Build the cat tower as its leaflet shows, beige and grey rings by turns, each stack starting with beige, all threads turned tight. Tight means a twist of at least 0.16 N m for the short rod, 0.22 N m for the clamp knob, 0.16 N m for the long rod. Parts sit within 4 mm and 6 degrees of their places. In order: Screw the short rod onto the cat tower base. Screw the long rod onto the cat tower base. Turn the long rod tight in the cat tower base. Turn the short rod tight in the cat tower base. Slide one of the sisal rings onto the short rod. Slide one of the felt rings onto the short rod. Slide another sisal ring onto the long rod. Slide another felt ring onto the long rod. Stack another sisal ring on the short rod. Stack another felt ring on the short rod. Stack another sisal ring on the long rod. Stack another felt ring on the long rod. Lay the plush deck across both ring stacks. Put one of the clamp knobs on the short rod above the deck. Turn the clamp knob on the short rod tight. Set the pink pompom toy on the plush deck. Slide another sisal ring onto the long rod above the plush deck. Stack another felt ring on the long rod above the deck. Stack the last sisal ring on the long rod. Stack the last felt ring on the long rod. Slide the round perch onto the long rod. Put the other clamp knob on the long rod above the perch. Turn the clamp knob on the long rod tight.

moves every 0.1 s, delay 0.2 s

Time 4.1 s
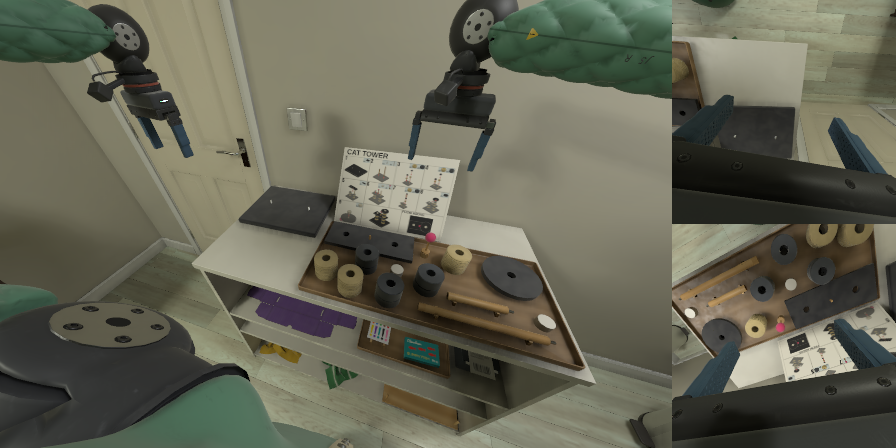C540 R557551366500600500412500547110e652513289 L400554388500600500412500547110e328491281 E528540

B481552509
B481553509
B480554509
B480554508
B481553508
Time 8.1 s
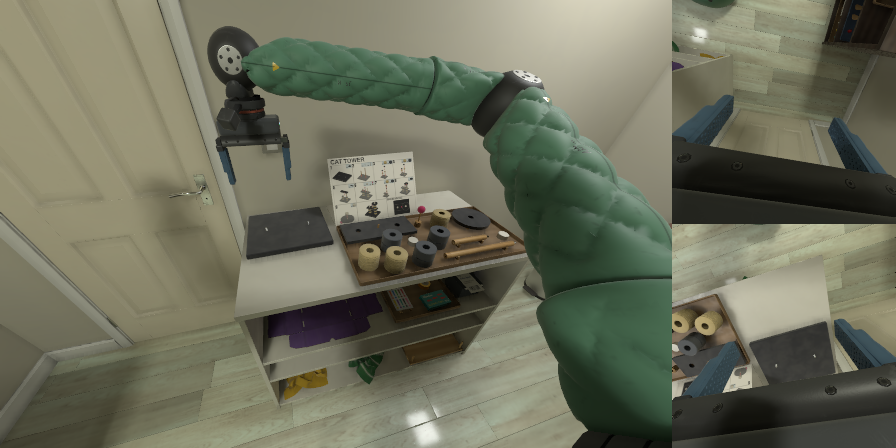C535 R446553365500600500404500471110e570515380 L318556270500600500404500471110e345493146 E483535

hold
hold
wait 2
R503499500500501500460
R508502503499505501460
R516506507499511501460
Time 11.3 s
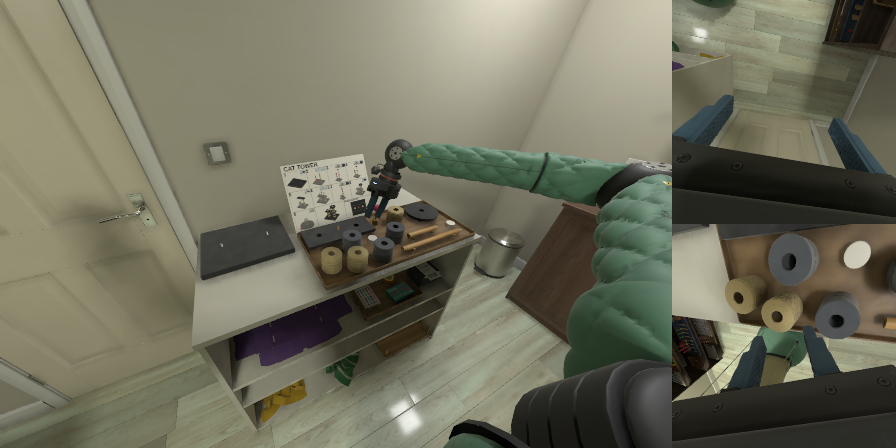C534 R537605418466592481582539543044e655548348 L314555254500600500407500462110e352493132 E478534

R544520523486532497500
R543519523485531496500
R544520524483532496500
R543520524482532496500e498502502
R542520523482530496500e496502505
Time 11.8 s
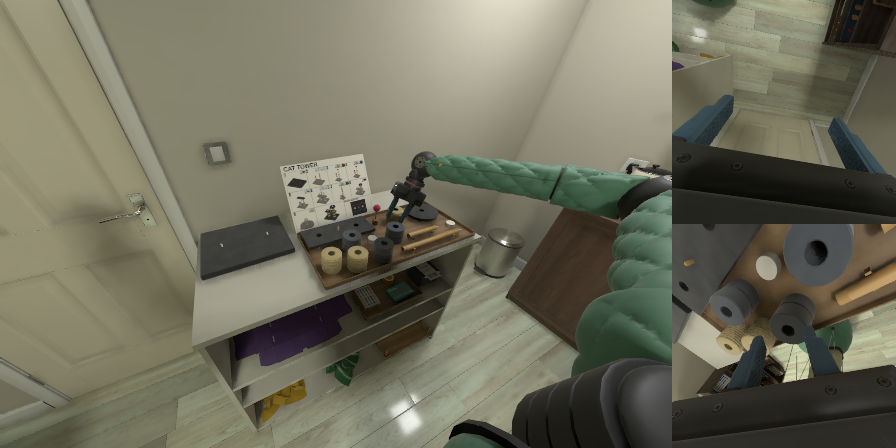C534 R560616431459589479590536478044e660552343 L314555254500600500407500462110e352493133 E478534

R544520523482531495500e495503506
R543520522483530495500e494505507
R538517521485528496500e493504508
R534515519486525496500
R525511513490519497500
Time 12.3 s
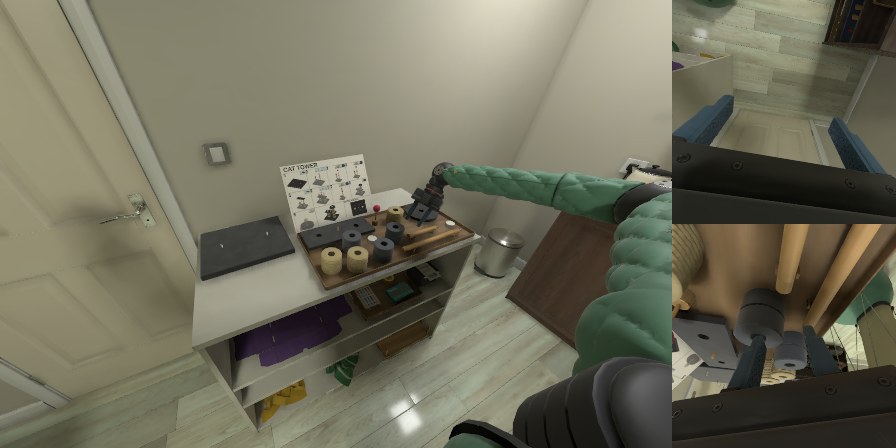C534 R581627442453585475567516428044e659554344 L314556254500600500407500462110e351493132 E478534

R515506508494511498500
R507501503497505499500
hold
hold
R500498499
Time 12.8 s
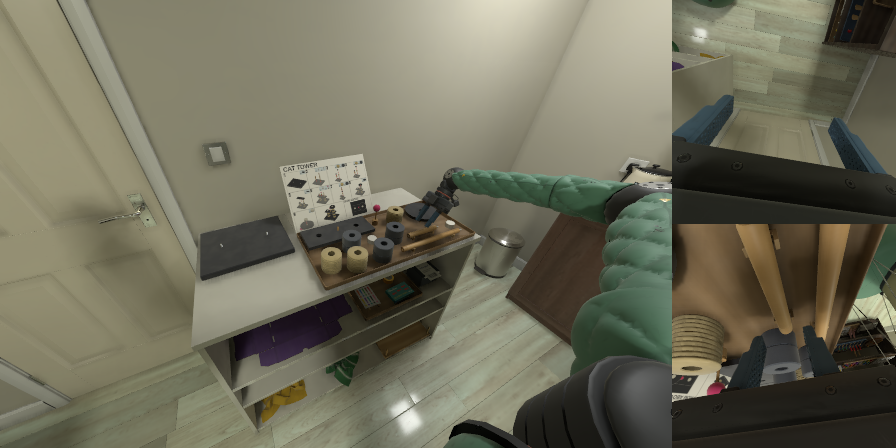C534 R593633449449582475543499410044e657555346 L314555253500600500407500462110e351493132 E478534

hold
hold
L499500500
L498501501501499500500
L497503501502498499500e491509504
L496504502502497499500e489513503
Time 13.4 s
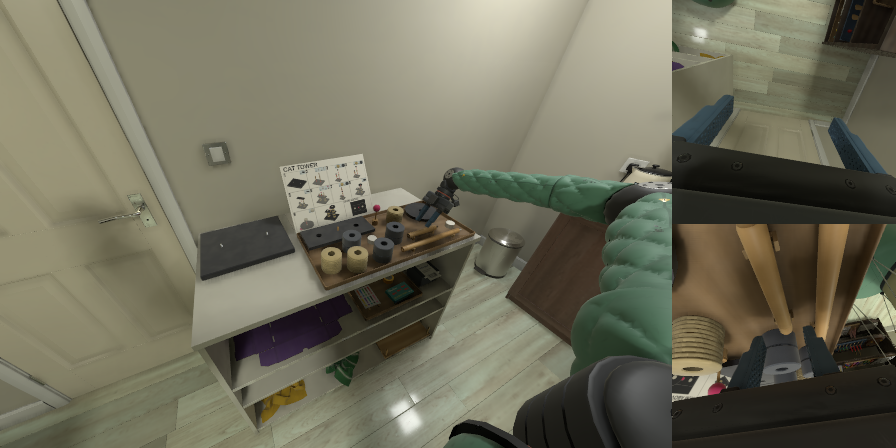C534 R593633449449582475543500410044e657555346 L314556254500600500407500462110e351493133 E478534

L496504503502497499500e488514504
L495505505503496499500e487514505
L495506507504496499500e486517505
L494507509504495499500e484520506
L494508510504495498500e482523508
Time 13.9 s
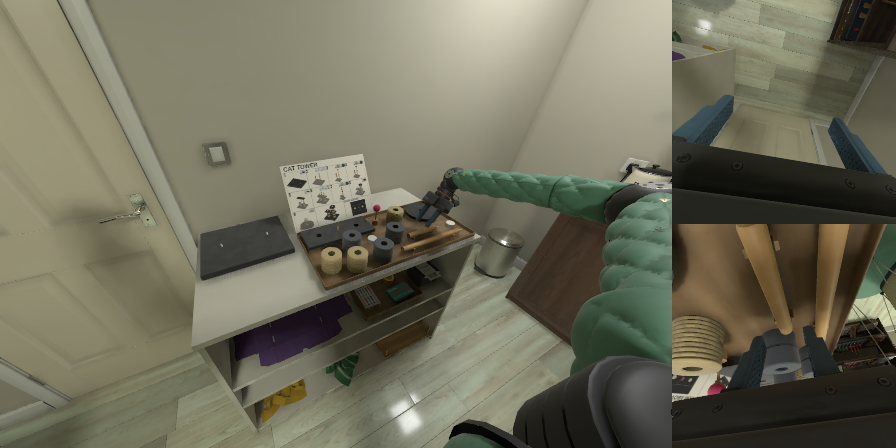C534 R593633449449582475543500410044e657555346 L312558257502600504410504457110e347501133 E478534

L493508511504494498500e482524509
L493509513504494498500e481526510
L493510516505493497500e480528511
L494510518505493497500e479530512
L494510520505493497500e479531513
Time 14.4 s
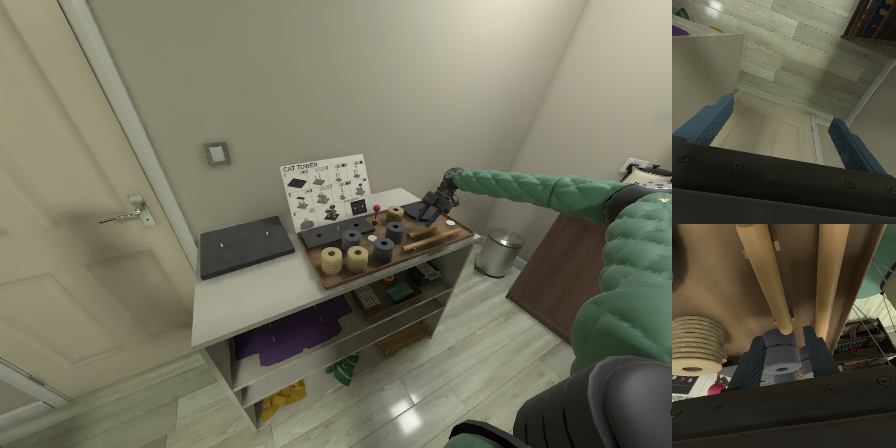C534 R593633449449582475543500410044e657555346 L309563264505599512415510448110e339513135 E478534

L494510522505492497500e478533517
L495511525505492496500e478534518
L496510527506492496500e478535522
L497510531506492496500e477536526
L499509532505492496500e478534528
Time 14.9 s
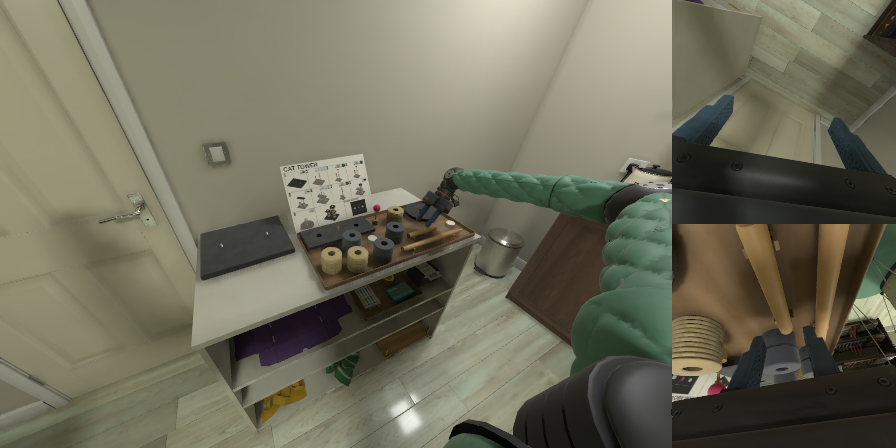C534 R593633449449582475543500410044e657555345 L306569276509597522425521438110e330529142 E478534

L500509536505491495500e478536530
L502508538505491494500e478537535
L504506540505492495500e479536537
L506504542505492495500
L508503544505492494500
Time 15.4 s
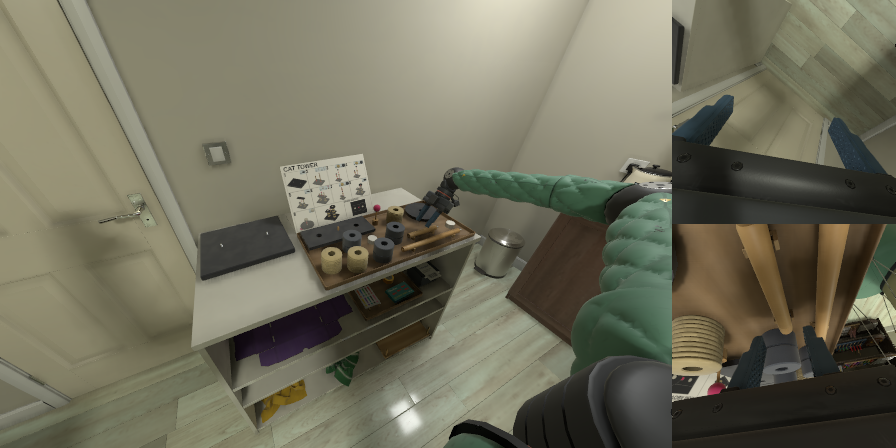C534 R593633449449582475543499410044e658555345 L305574293513594531436532430110e322542153 E478534

L510503545504492494500
L512502547503491494500
L516501549502491493500
L519500547501491492500e488518552
L522500547499490491500e490511554
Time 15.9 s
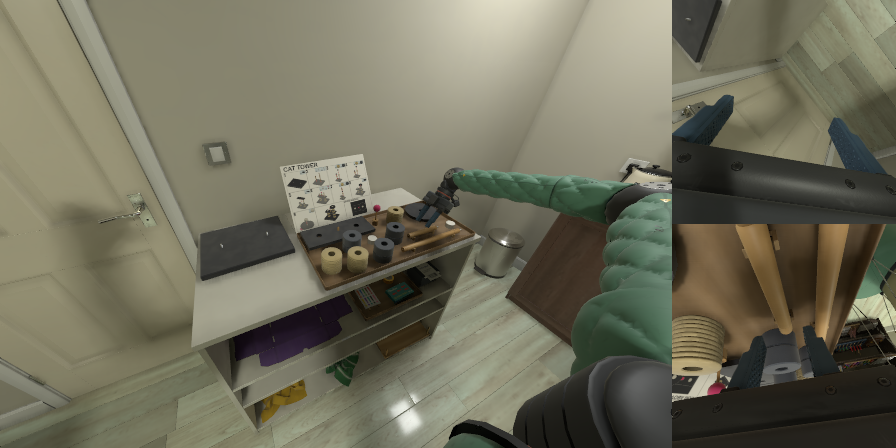C535 R593633449449583475543500410044e658555345 L310576318518590540452544424110e313557173 E478534

L527499550498488491500e491509560
Re496500505 L531501549496488491500e494511561
L532501544494488491500e496504557
Re495497507 L532501540492488491500e498498555
L531500536491488493500e500496555
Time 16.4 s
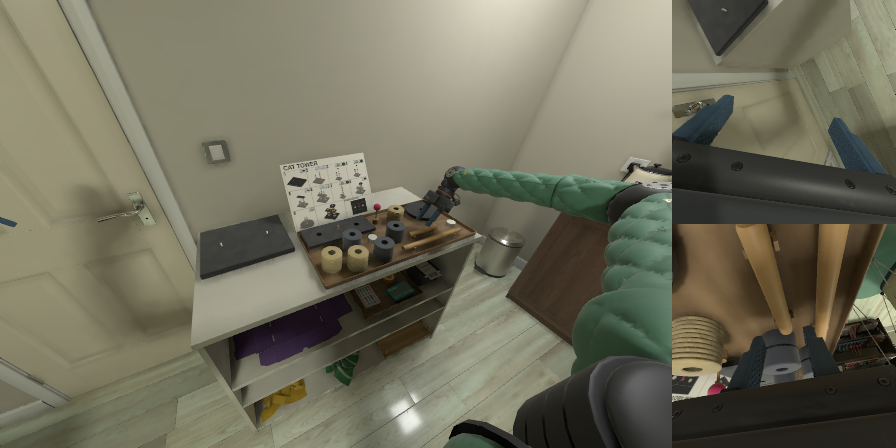C535 R593632448449583475543499410044e658555344 L322576343524588541475546415110e309563198 E478534

L531498533490488494500e502492553
L530499528490487495500e504491551
L529498526489487497500e505487548
L528497524489487498500e506483546
Re494502507 L526497522490487499500e508483544
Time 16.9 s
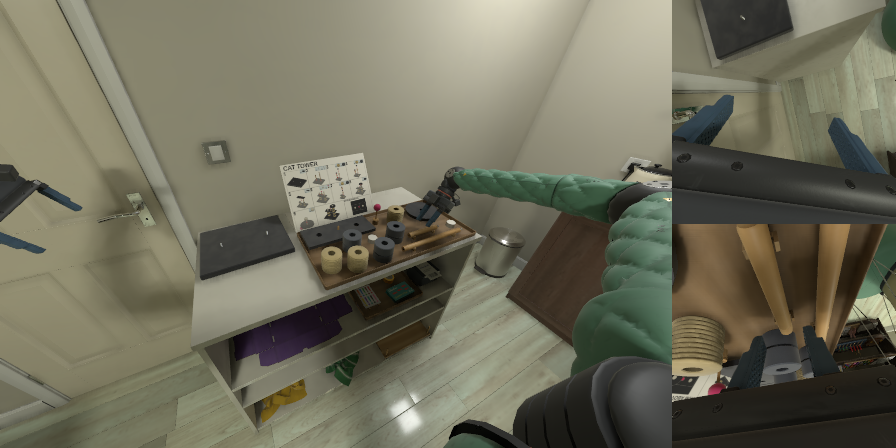C535 R593633448449582475543499410044e658554344 L339578362527591531501532405110e309559223 E478534

L523495519490487500500e509482541
L521495515490487501500e510480539
L521493514491487502500e511480538
L518493512492487503500e511479533
L516493512492488503500e512478532
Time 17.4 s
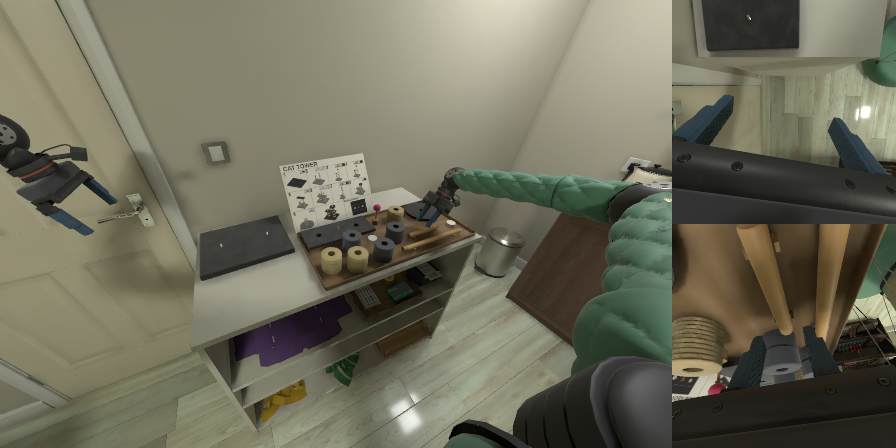C535 R593633448449582475543499410044e658555343 L353576374522596518525513404110e313549242 E478534

L514493510493488503500e513478532
L512492508494489504500e512482527
L511492507495489504500e512482525
L509492506495490504500e513481525
L508492505496491504500e513482524
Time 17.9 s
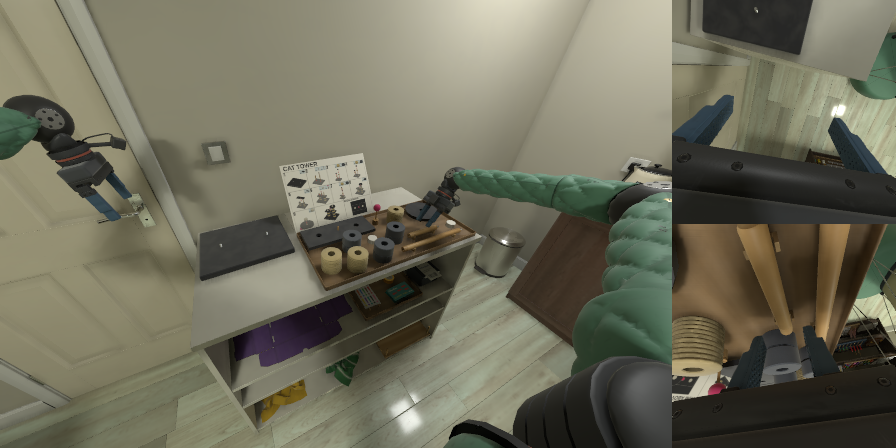C535 R593633448449582475543499410044e658555343 L362573381512599508547501412110e318535257 E478534

L506492504497491504500e512485521
L505492503497492504500e511487519
L504493502497493504500e511488518
L504495502498494503500e510490516
L502495501499495502500e508494514
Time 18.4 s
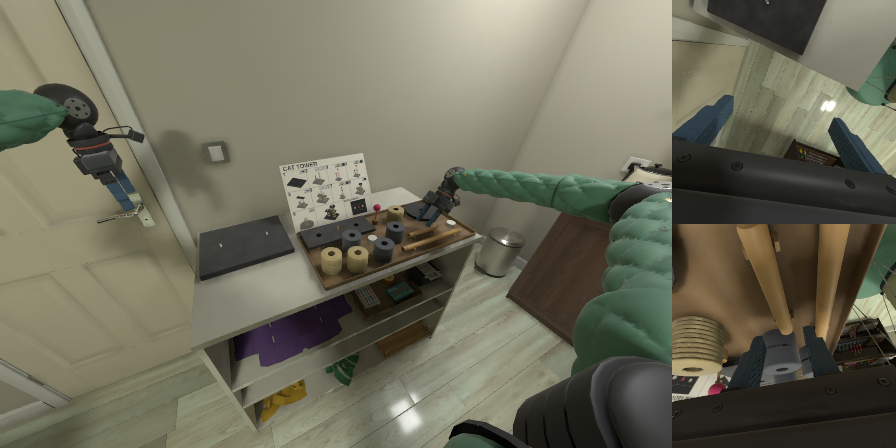C535 R593633448449582475543500410044e658555343 L366570384504600502561499421110e323526263 E478534

L501495500499497502500e507496513
L501496499499498502500e507496512
L501498499500498501500
L500498499
hold
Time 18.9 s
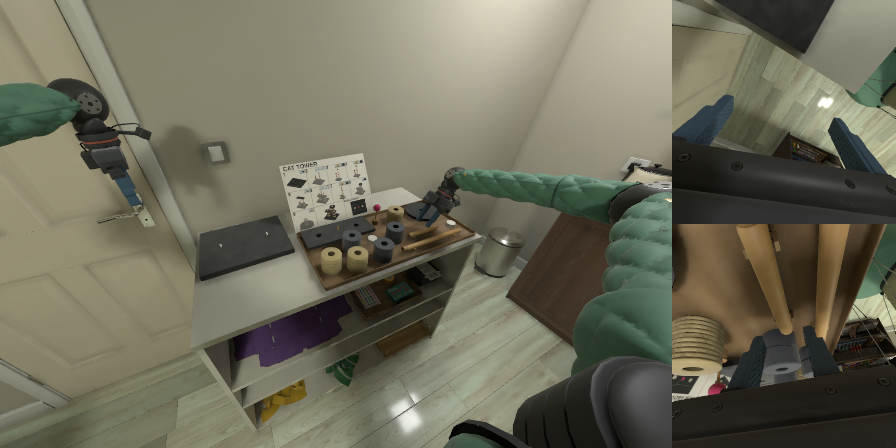C535 R593633448449582475543500410044e658555343 L367568385500600500567500426110e325522265 E478534

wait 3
L499498498
L499498497
L499498496
L499498497
hold
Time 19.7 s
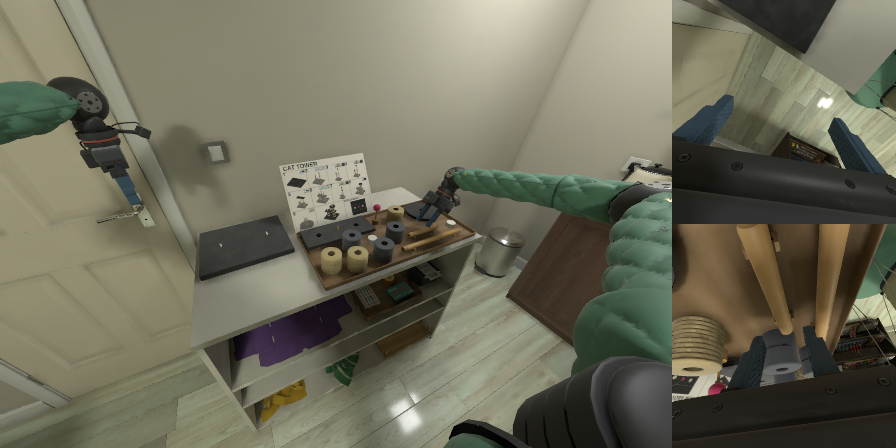C535 R593633448449582475543500410044e658555343 L367568385500600500567500426110e325522265 E478534

hold
R498506498
R496516497500501500500
R496524497
R497527497
R498523498
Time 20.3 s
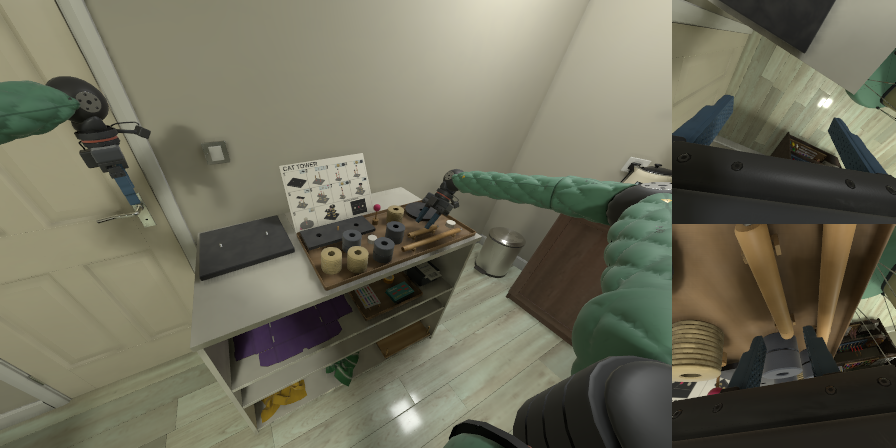C535 R592637447449582476542499409044e657556344 L367567385500600500567500426110e325522265 E478534

R499516498
R500506499
hold
hold
R499498498500500500460
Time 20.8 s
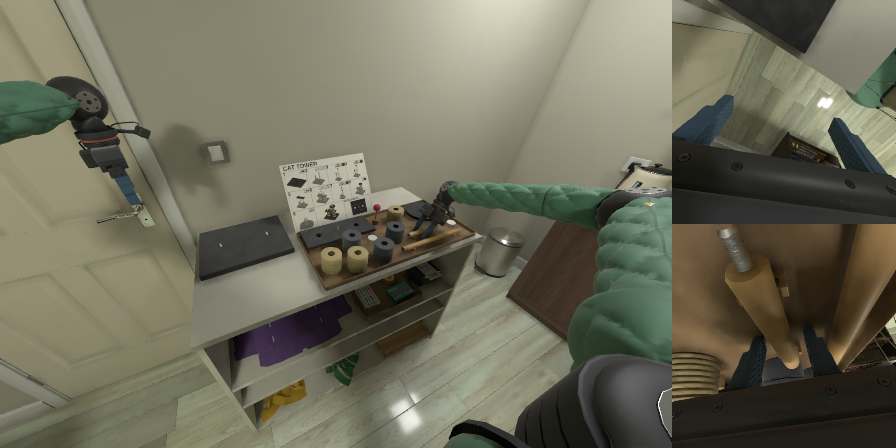C535 R591647447449582476542499409044e656558345 L367567385500600500567500426110e324522264 E478534

R499498499500500500460
R499498499500500500460
R500498499501500500460
R500498498501500500479
hold
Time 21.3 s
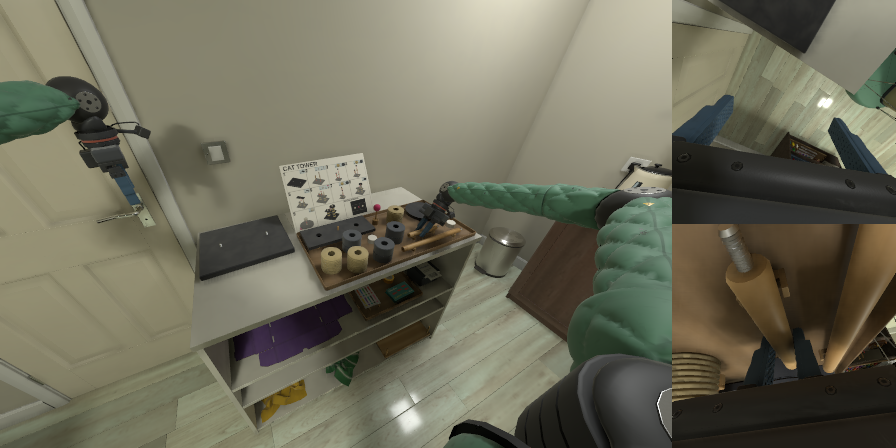C535 R591647447449582476542499409021e656559345 L367567385500600500567500426110e325522265 E478534

R499496499
R499489499
R499479499
R497464497
R493453495502498500500e502489499
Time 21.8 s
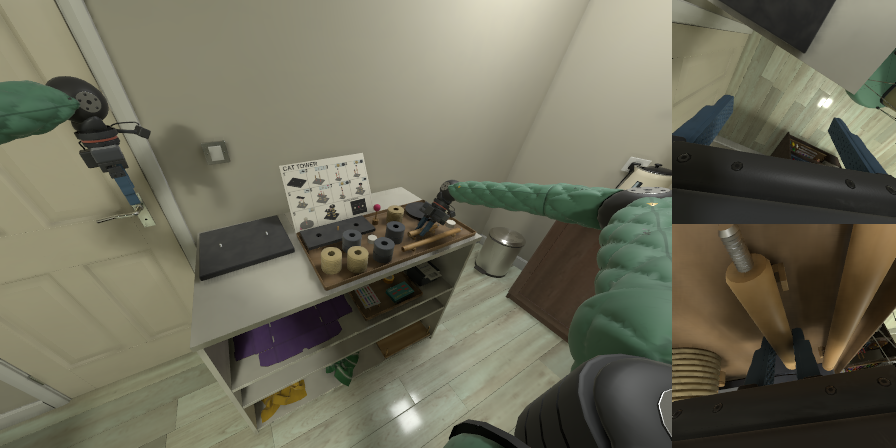C535 R591645447449582476542500409021e656558345 L367567385500600500567500426110e324522264 E478534

R481451489506496502500e504488494
R468458482509493503500
R459469478512491503500
R454477477514490504500
R451484479514490504500
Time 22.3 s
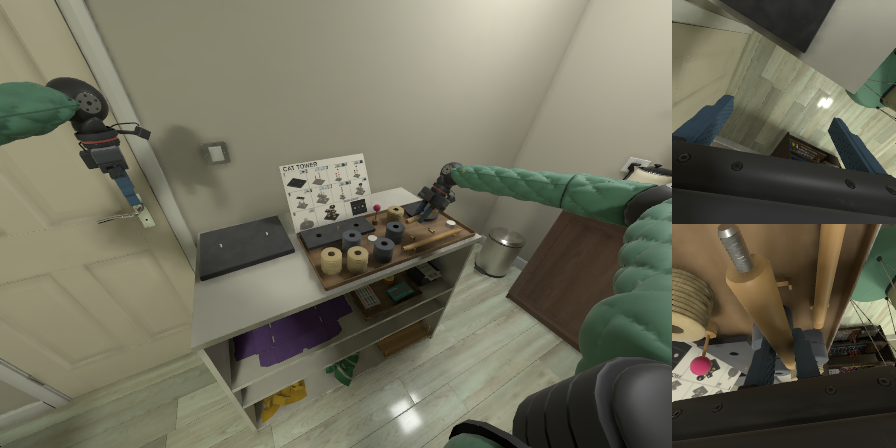C535 R579623441448584482550513414021e663553338 L367568385500600500567500426110e324523265 E478534

R448487481515490503500
R445488484515489501500e489495513
R444491486515489500500e485495519
R445493490514490499500e481496523
R445495492515490498500e478496526
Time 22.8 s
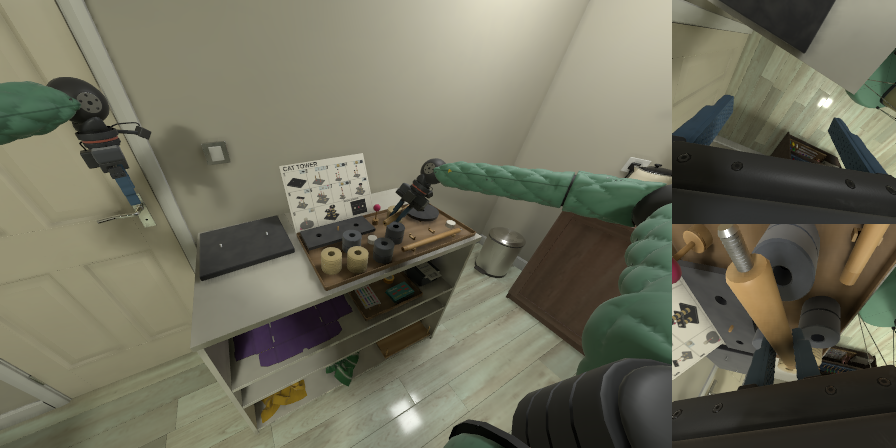C535 R551617432448585495565536432021e662552339 L367567385500600500567500426110e325523265 E478534

R445495494515490498500e476494527
R444497494515490498500e470493531
R443498495515490497500
R445497496514490497500
R445498497514490497500
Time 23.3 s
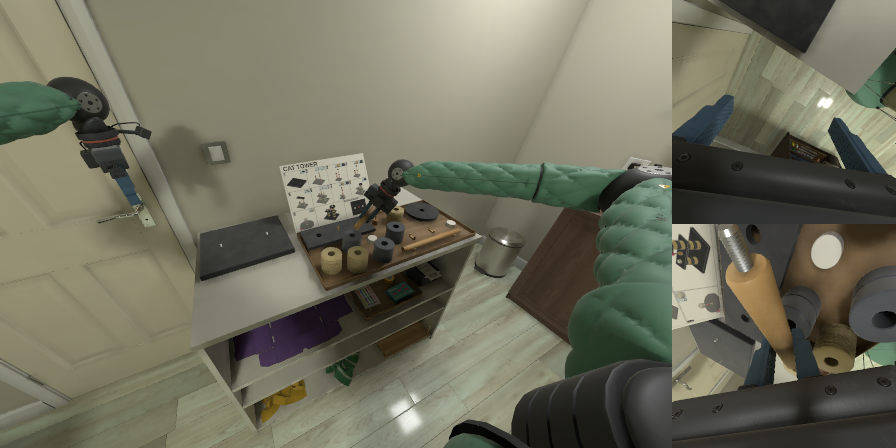C535 R525616430451587507576547455021e653548348 L367567385500600500567500426110e325522265 E478534

R444499497515490496500e459494534
R444499498515491496500e455492534
R443498498515491497500e452491533
R444500498515490497500e451495531
R444498498515490496500e451495529
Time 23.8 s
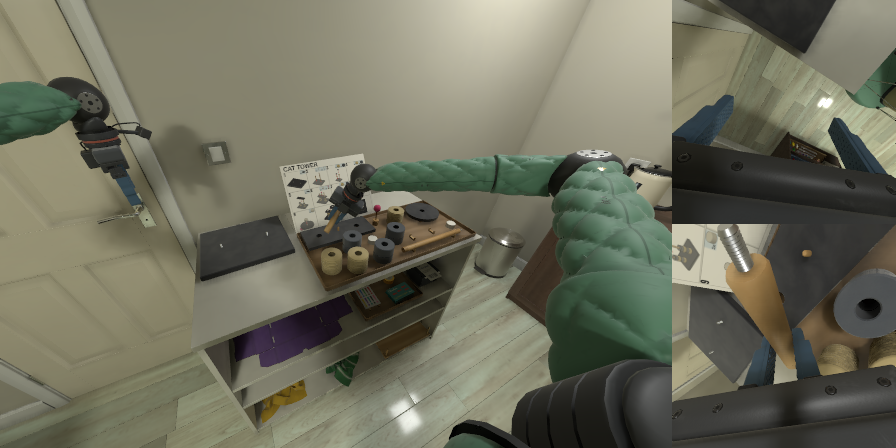C535 R492616429454586523586549485021e632544366 L367568385500600500567500426110e325522265 E478534

R445499497514491496500e448497528
R443499497515490496500e444498527
R444499498515490497500e445500524
R442499498515490497500e444499522
R443498498515491497500e441501520
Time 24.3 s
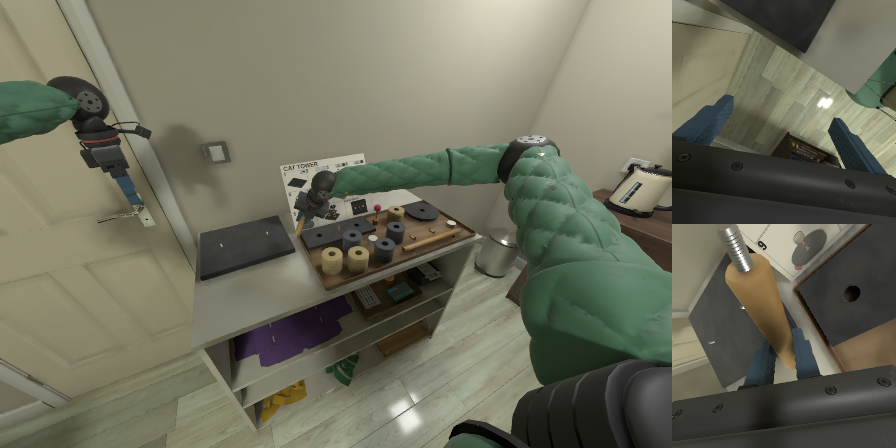C535 R463617429455581537589543514021e607541379 L368568385500600500567500426110e326522265 E478534

R445498498514491496500e443503517
R445498498514490496500e440504515
R445499498515490496500e442503512
R444499498515490497500e440505510
R444499498515491497500e442505507
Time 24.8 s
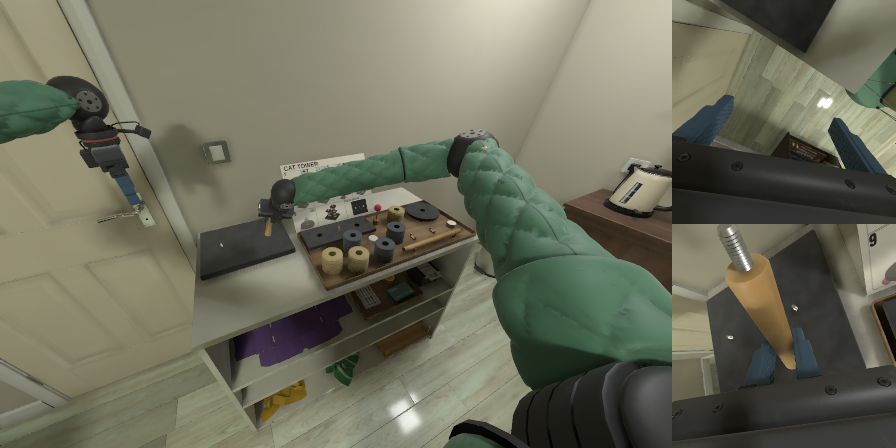C535 R436617428453574548587531537021e585540386 L368568385500600500567500426110e326522264 E478534

R445498498515491497500e440507505
R444499498515490496500e440507502
R445497498514490496500e442508500
R450499498514491497500e446511498
R459505499511493498500e454512497
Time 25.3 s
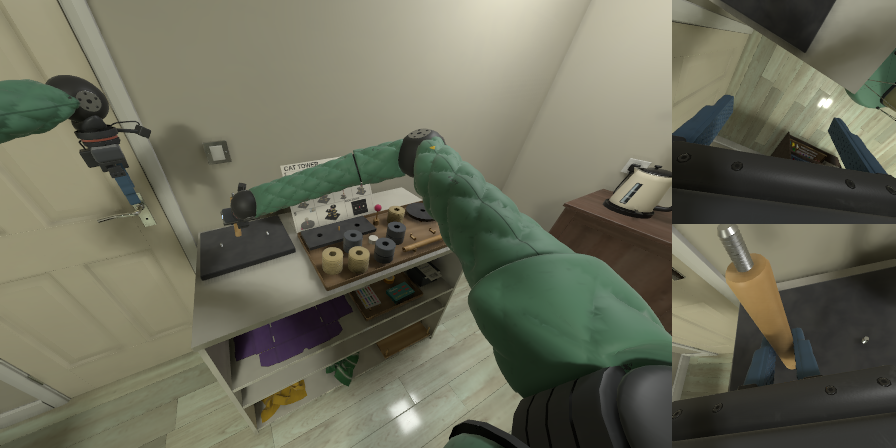C535 R402617427448563558579510561021e551541389 L368568385500600500567500426110e326522264 E478534

R472515499508495499500e463517497
R488516500e479520499
R498513500502499500500
R503507500
hold
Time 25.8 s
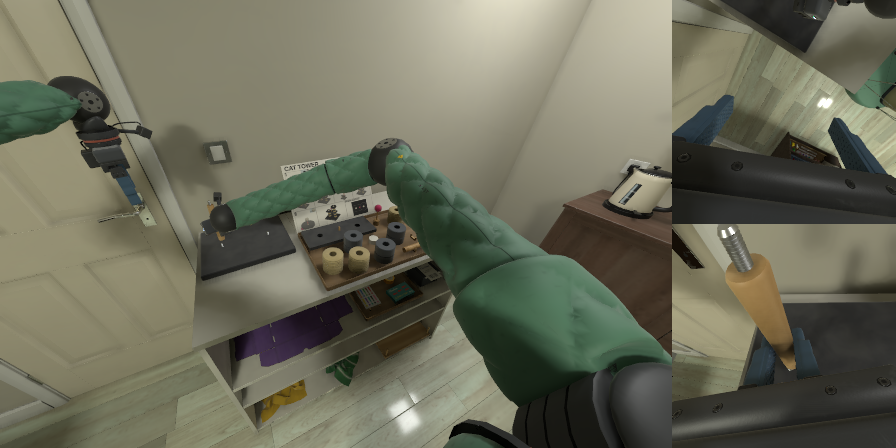C535 R389624427444556561574500567021e538547388 L369569385500600500567500426110e327522265 E478534

hold
hold
R501498500
hold
R502497500
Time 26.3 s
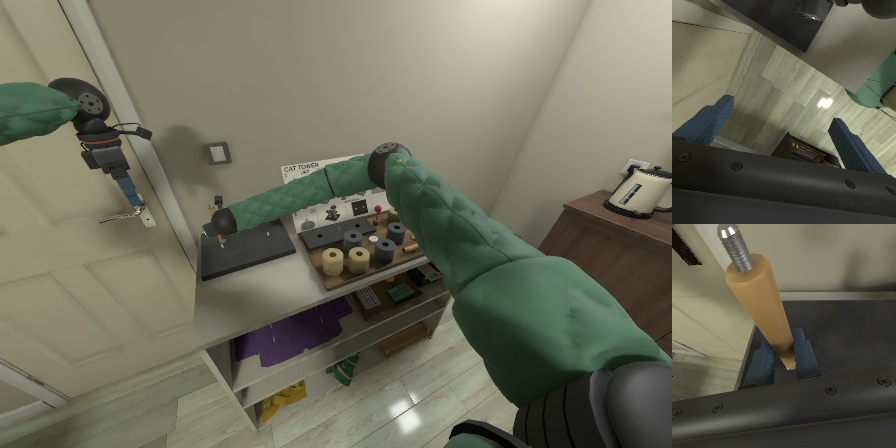C535 R389625427444556561574500568021e538548388 L368569385500600500567500426110e326522265 E478534

R503496499
hold
hold
hold
R498500495
R496501491
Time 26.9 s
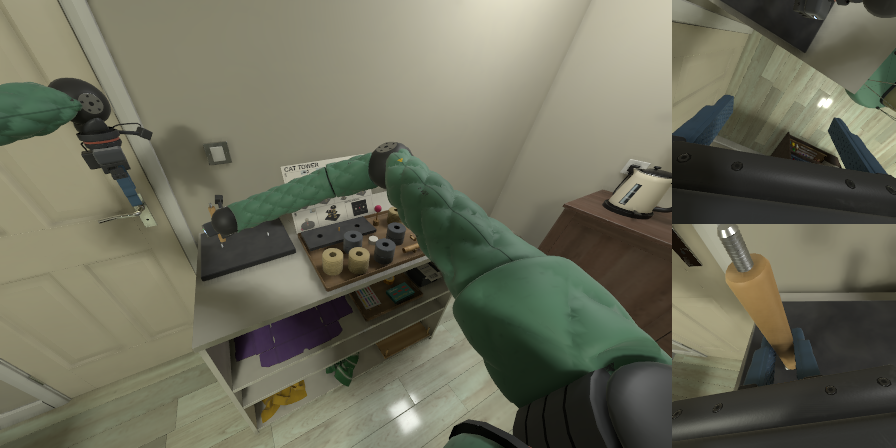C535 R389625427444556561574500568021e539548388 L368569385500600500567500426110e326522265 E478534

R495502489
R496502490
R498503493
R501505497e489504498
R502506500e490506499
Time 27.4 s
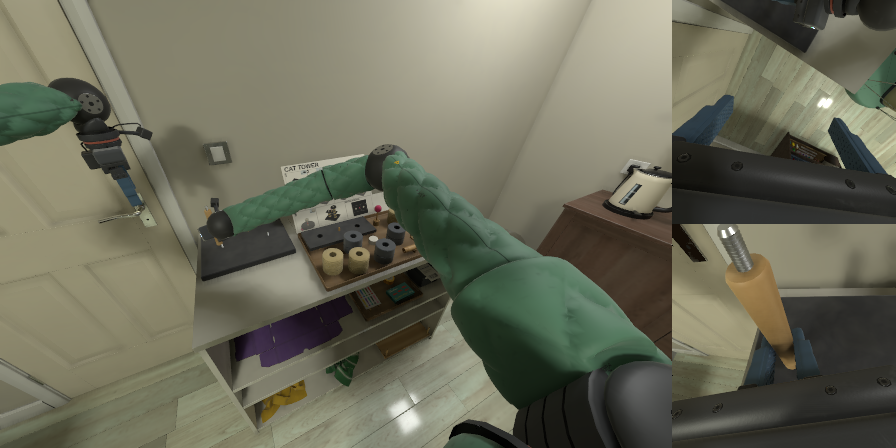C535 R386626423444556561574500568021e536550388 L368569385500600500567500426110e327522265 E478534

R501506500e493509499
R501508500499500499500e492511499
R501510499e492514499
Re493511499
hold
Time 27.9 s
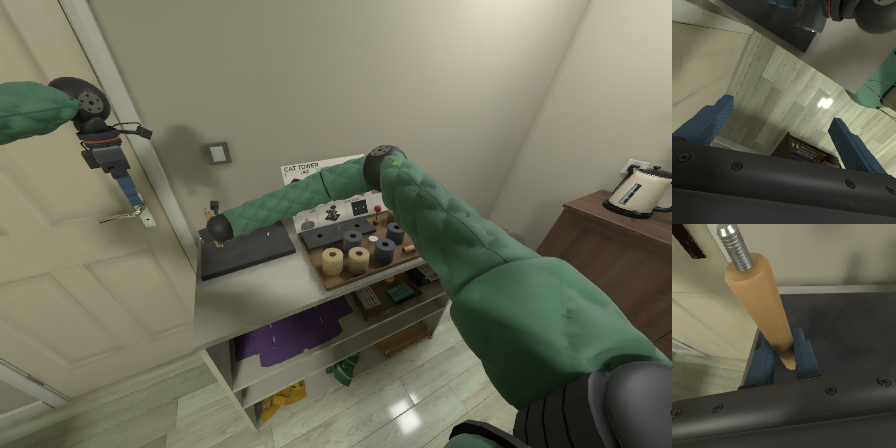C535 R386627423444555562574499568021e535550388 L368568385500600500567500426110e326522266 E478534

R502510500
hold
R501509500
R501503500
R501497501
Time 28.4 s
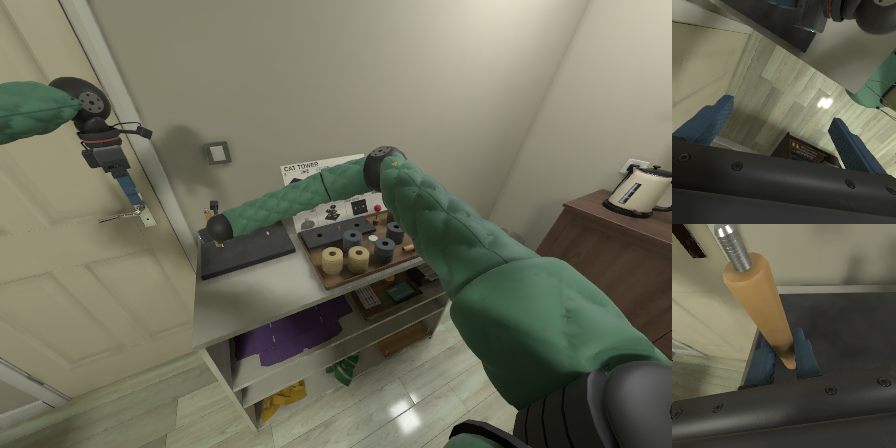C535 R386627424444555562574499568021e535550389 L368568385500600500567500426110e326522266 E478534

R502491504e494496499
R503486507e497493499
R504488508e495496499
R504494508
R503498506
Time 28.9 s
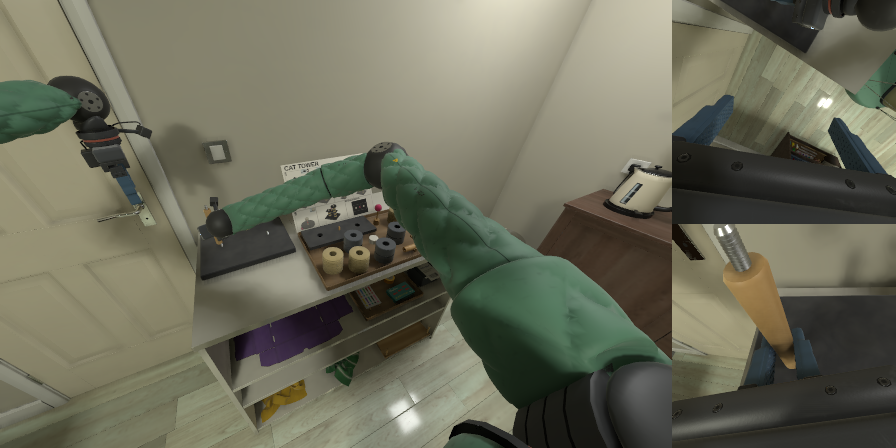C535 R387624425445557561574500568021e536546387 L368568385500600500567500426110e327522264 E478534

hold
hold
hold
hold
hold
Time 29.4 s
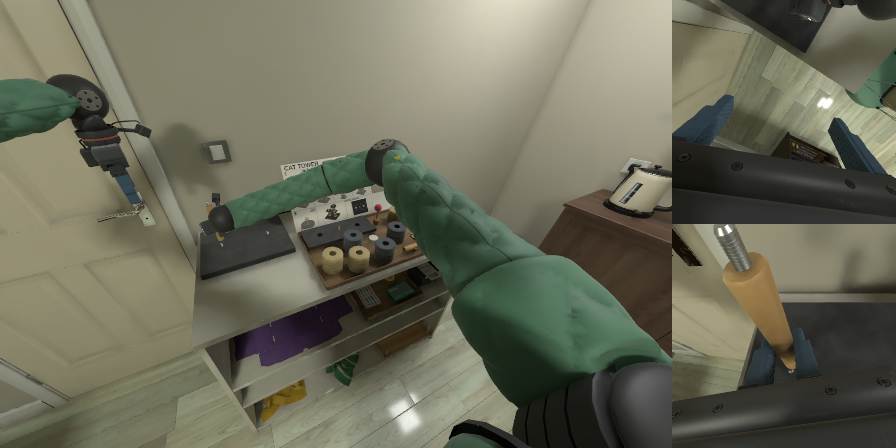C535 R387624428445557561574500568021e536546388 L368567385500600500567500426110e327522265 E478534

hold
R501499498
hold
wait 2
R500501495
R498503492
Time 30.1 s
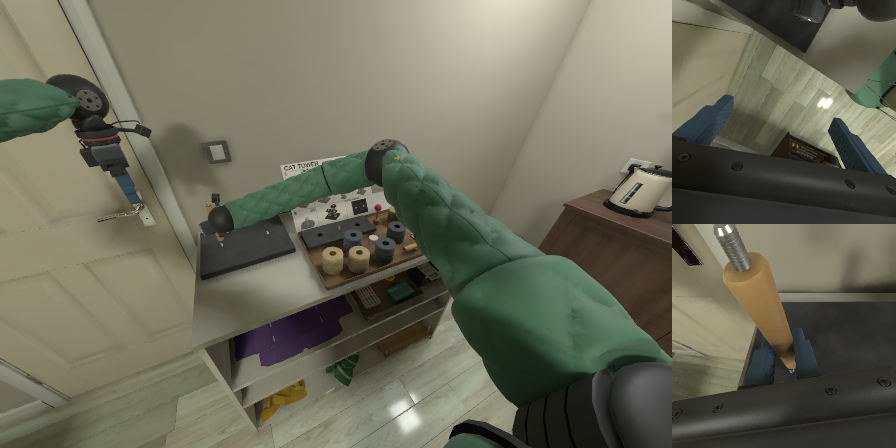C535 R387624427445557561574500568021e536546388 L368567385500600500567500426110e327522265 E478534

R498505494
R500505498
R501506499
R501506499
R501508499499500500500
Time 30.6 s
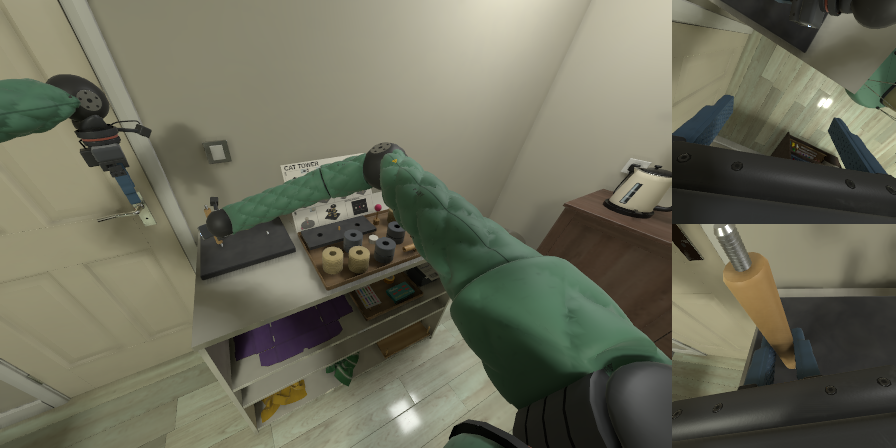C535 R386627425445557561574499568021e535549388 L368567385500600500567500426110e327522265 E478534

R501510499
R501511499
hold
hold
hold
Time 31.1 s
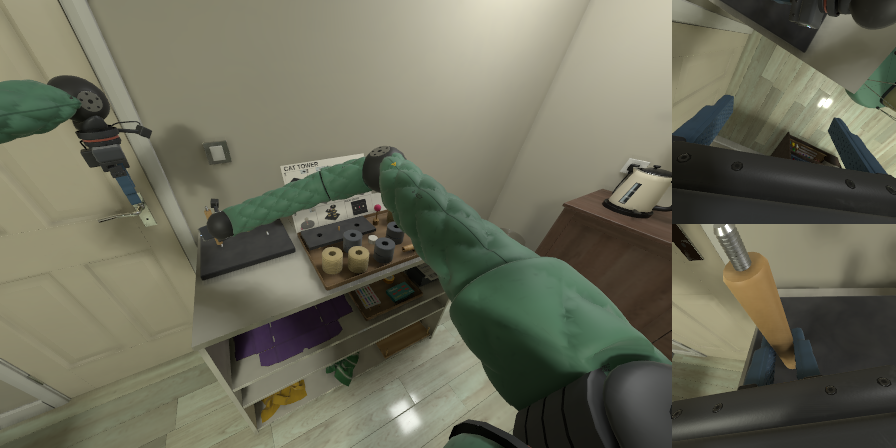C535 R385627426444556561574499568021e534550389 L368567385500600500567500426110e326522266 E478534

R502504499e494503499
R502497499e494498499
R502491502e495496499
R503486506e496495499
R504489509e495498499
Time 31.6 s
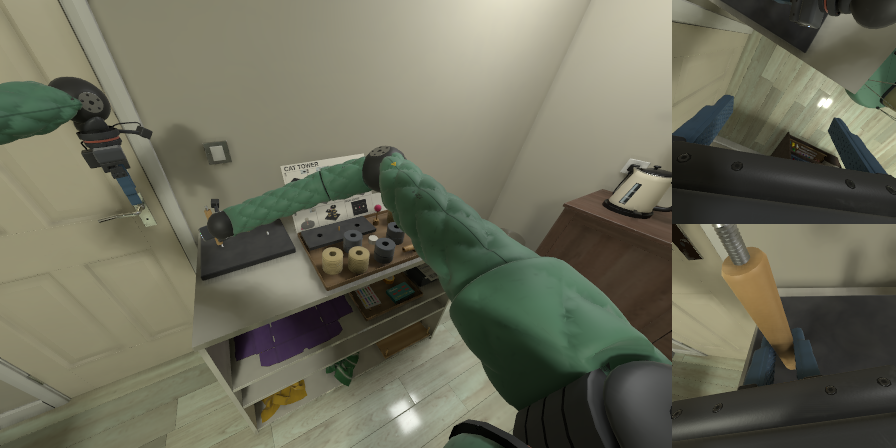C535 R386628426444557561574500568021e535550388 L368568385500600500567500426110e326522265 E478534

R504494510e495501499
R503499506
hold
R501499500
hold
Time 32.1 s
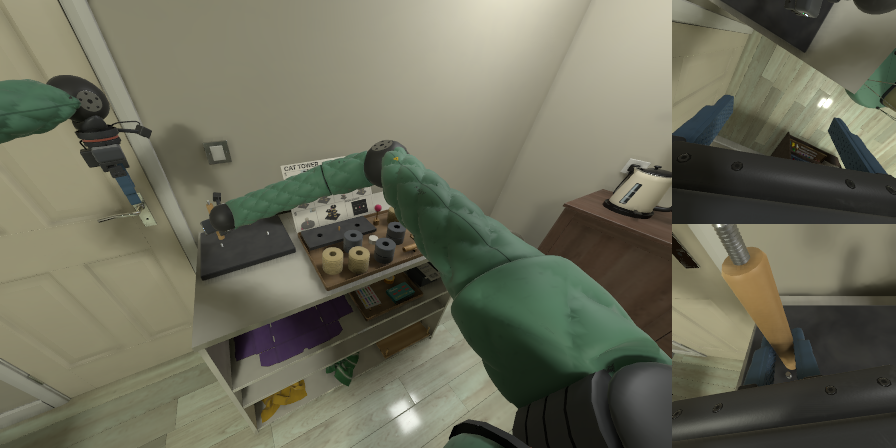C535 R387624430445557560574500568021e536547388 L368568385500600500567500426110e326522265 E478534

R502498498
R502499494501500501500
R502500490
R502501488501500501500
R502501490501500501500
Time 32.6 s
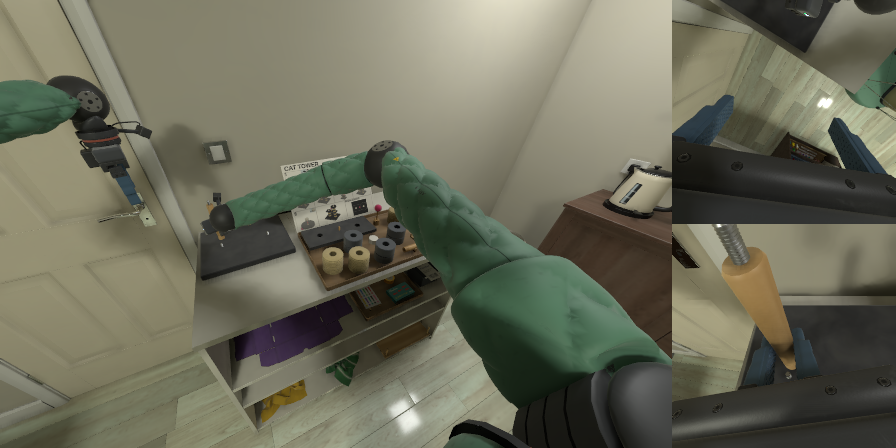C535 R387625429444557561574500567021e536548388 L368568385500600500567500426110e327522265 E478534

R502503494
R502505498
R502507499e492509499
R502507499e491510499
R501505499e492510499
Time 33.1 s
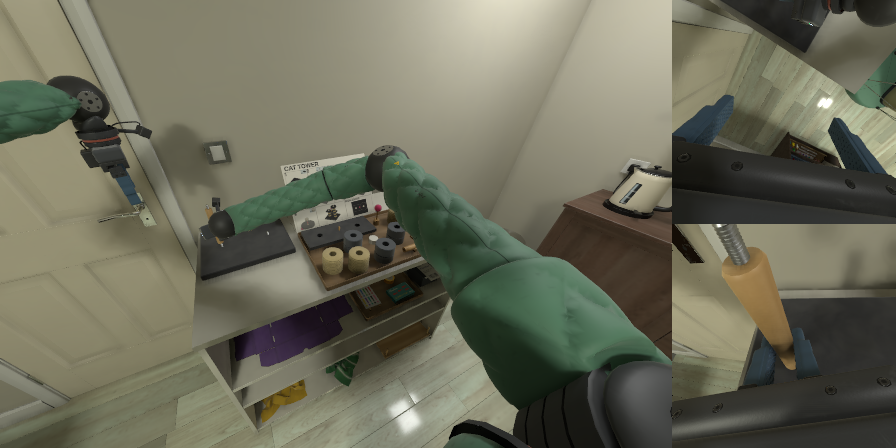C535 R387627426444556561574500567021e537550388 L368568385500600500567500426110e327522265 E478534

R501505499e492510499
Re493508499
hold
hold
hold
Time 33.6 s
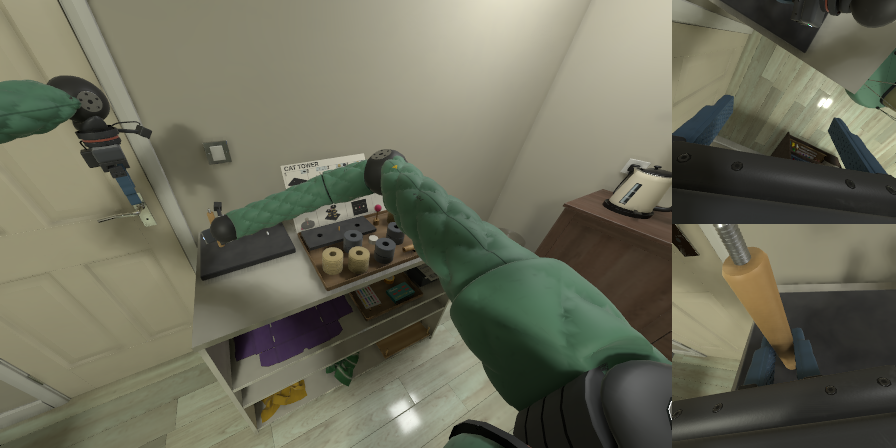C535 R387631425444556561574500568021e536553388 L368568385500600500567500426110e326522265 E478534

R501499499500500500524
hold
hold
R502498500
R503497499
